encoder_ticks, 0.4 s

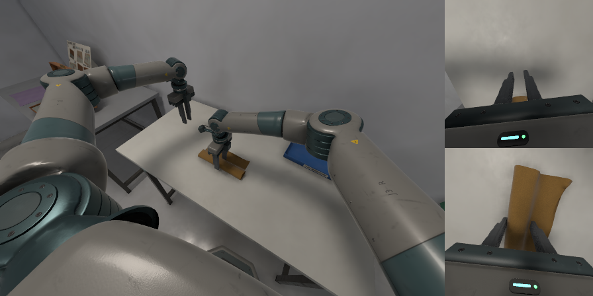R joints 86 -18 -109 70 -88 72 3, 509 246 865, 0 0 -100, 100 -7 0, 61. L joints 88 64 -93 89 -91 86 -71, 609 504 971, 0 1 -100, 100 -10 0, 26. Torso joints 753. Base. Head 27 49. Camera 126 40 1475, 58 30 -76, 46 -89 0
3029,1841,804,2850,1052,2863,2081,61,3054,2777,989,3060,1011,3022,1243,26,753,0,0,2048,2357,2603

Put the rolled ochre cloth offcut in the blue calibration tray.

3028,1839,804,2848,1053,2864,2080,54,3054,2777,989,3060,1011,3022,1243,26,753,0,0,2048,2357,2603
